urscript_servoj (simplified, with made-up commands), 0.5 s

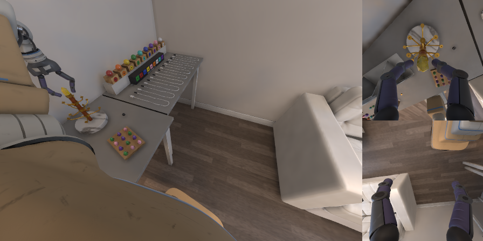R joints -22 139 31 113 -68 39 55, 340 -375 302, 0 0 -100, 0 100 0, 126, tips 0 -74 146, 0 74 147. L joints 138 54 100 48 69 52 -44, 194 751 236, 0 0 -100, 91 -41 0, 39, tips 0 28 146, 0 -28 147. Torso joints 480. Base. Head 32 50. Camera 87 43 585, 54 34 -77, 53 -85 0
right: servoj([-0.3835, 2.4224, 0.5486, 1.9759, -1.1826, 0.6751, 0.9566])
right: rq_move(0)
right: set_thumb([0.000, -0.074, 0.146])
right: set_index([0.000, 0.074, 0.147])
left: servoj([2.4091, 0.9382, 1.7381, 0.8342, 1.1968, 0.8992, -0.7661])
left: rq_move(176)
left: set_thumb([0.000, 0.028, 0.146])
left: set_index([0.000, -0.028, 0.147])
set_torso([0.480])
set_base([0.000, 0.000, 0.0000])
set_head([0.5591, 0.8727])

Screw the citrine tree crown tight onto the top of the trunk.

left: servoj([2.4285, 0.9290, 1.7551, 0.8630, 1.1448, 0.9179, -0.6609])
left: set_thumb([0.000, 0.029, 0.146])
set_base([0.000, 0.000, -0.0003])
set_head([0.5572, 0.8732])
